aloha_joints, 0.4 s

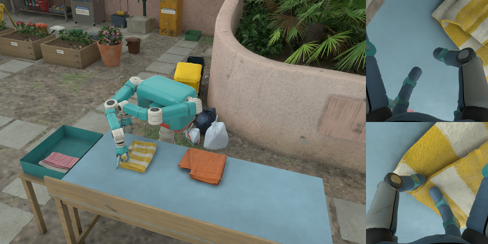R joints 85 11 -72 54 86 -80 -51, 545 37 829, -4 12 -99, -31 94 12, 13, tips 0 -13 122, 96 0 109, 0 13 122, -96 0 109. L joints 101 2 -80 80 96 -87 26, 348 -111 894, -3 7 -100, -32 94 8, 27, tips 0 20 123, 93 0 111, 0 -20 123, -90 0 114. Torso joints 392. Base. Camera 1569 1123 2095, -71 -44 -54, -56 83 5
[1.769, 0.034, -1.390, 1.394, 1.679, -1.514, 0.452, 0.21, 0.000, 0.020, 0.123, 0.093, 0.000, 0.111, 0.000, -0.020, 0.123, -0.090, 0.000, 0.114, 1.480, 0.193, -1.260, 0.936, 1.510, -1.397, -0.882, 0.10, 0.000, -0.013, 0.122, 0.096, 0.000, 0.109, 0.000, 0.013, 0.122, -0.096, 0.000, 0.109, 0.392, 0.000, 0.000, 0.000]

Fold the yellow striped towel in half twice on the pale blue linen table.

[1.769, 0.034, -1.390, 1.394, 1.679, -1.514, 0.451, 0.21, 0.000, 0.021, 0.123, 0.097, 0.000, 0.108, 0.000, -0.020, 0.123, -0.094, 0.000, 0.110, 1.480, 0.193, -1.259, 0.934, 1.510, -1.397, -0.883, 0.00, 0.000, 0.000, 0.116, 0.088, 0.000, 0.115, 0.000, -0.003, 0.113, -0.088, 0.000, 0.116, 0.392, 0.000, 0.000, 0.000]
